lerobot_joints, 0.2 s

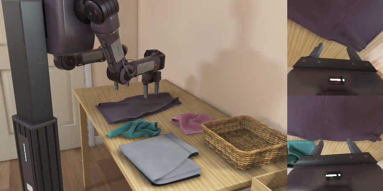R joints 21 -7 -1 72 -59 -97 -28, 519 -101 103, 0 1 -100, 100 0 0, 79. L joints 19 -7 0 76 -53 -98 -35, 518 119 103, 0 0 -100, -100 0 0, 80. Torso joints 853. Base. Camera -673 -1068 623, 72 61 -33, 65 -76 1
{"right_j1.pos": 21.3, "right_j2.pos": -7.4, "right_j3.pos": -1.1, "right_j4.pos": 72.3, "right_j5.pos": -59.0, "right_j6.pos": -97.3, "right_j7.pos": -27.6, "right_grip.pos": 72, "left_j1.pos": 19.1, "left_j2.pos": -6.6, "left_j3.pos": 0.2, "left_j4.pos": 75.6, "left_j5.pos": -53.3, "left_j6.pos": -97.7, "left_j7.pos": -34.8, "left_grip.pos": 73, "t1.pos": 852.8, "forward.pos": 0.0, "left.pos": 0.0, "turn_left.pos": 0.0}

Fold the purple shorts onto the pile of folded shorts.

{"right_j1.pos": 21.5, "right_j2.pos": -7.4, "right_j3.pos": -1.1, "right_j4.pos": 72.1, "right_j5.pos": -59.0, "right_j6.pos": -97.2, "right_j7.pos": -27.7, "right_grip.pos": 72, "left_j1.pos": 19.3, "left_j2.pos": -6.6, "left_j3.pos": 0.1, "left_j4.pos": 75.3, "left_j5.pos": -53.2, "left_j6.pos": -97.6, "left_j7.pos": -34.8, "left_grip.pos": 73, "t1.pos": 852.8, "forward.pos": 8.5, "left.pos": 54.1, "turn_left.pos": -6.5}
